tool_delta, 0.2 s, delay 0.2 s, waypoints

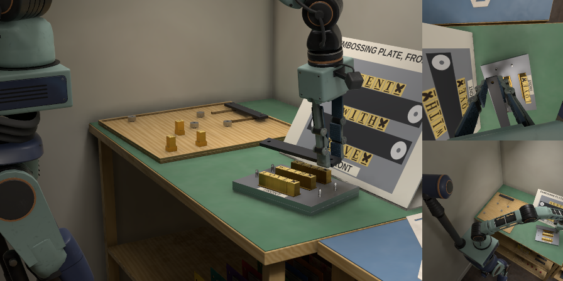R 223 408 1290, 10 99 12, -72 16 -68, 30. Base. Camera 498, 0 28 96, 100 2 0

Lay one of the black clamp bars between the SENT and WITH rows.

R518509510501501499471 B500500500
